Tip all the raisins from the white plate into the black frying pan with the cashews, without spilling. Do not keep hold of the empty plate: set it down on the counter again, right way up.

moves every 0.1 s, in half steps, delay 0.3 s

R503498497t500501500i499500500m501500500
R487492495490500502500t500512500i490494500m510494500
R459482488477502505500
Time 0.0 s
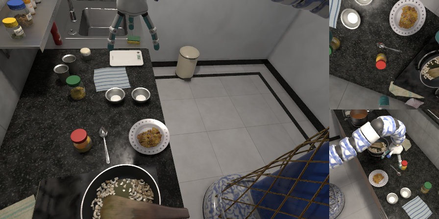C551 R486581390500600500519500402142t500418647i571541647m429541647e550518400

R438476487463502508500t500511499i491495499m509495499
R428476487455502512500t500507499i491495499m509495499
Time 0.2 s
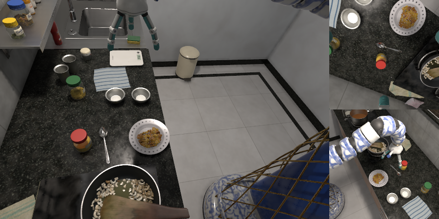C551 R486581390500600500519500402142t500419647i570541647m430541647e550518400

R430476490452502516500t500506500i490495500m510495500
R436478495453502520500t500505500i490494500m510494500
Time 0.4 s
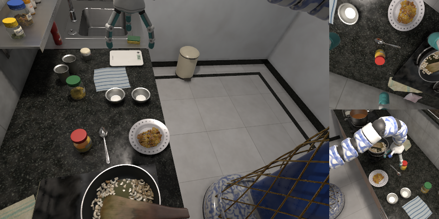C551 R482579389499600493519494402126t500429647i561535647m439535647e549519401

R443484500454502522500t500506500i489494500m511494500
R449492503454500524500t500507500i490494500m510494500
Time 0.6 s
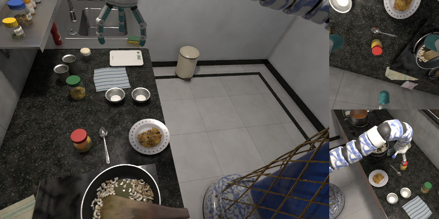C551 R476578388496598481519482403116t500433646i557533646m443533646e544521405

R457496507456500526500t500508500i490494500m510494500e507546572
R461500510457500528500t500508500i490494500m510494500e514554566
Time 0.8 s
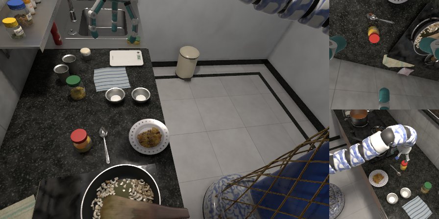C551 R471576387491594468519471406104t500437647i551529647m449529647e541524409

R468504513457500530500t500508500i490494500m510494500e521568561
R473508516458500532500t500509500i490494500m510494500
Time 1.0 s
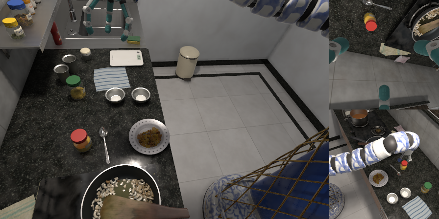C551 R466575387485589457522460411092t500441646i544526647m456526647e540528414

R479514517460500535500t500510500i490494500m510494500
R486518519463500537500t500512500i490494500m510494500
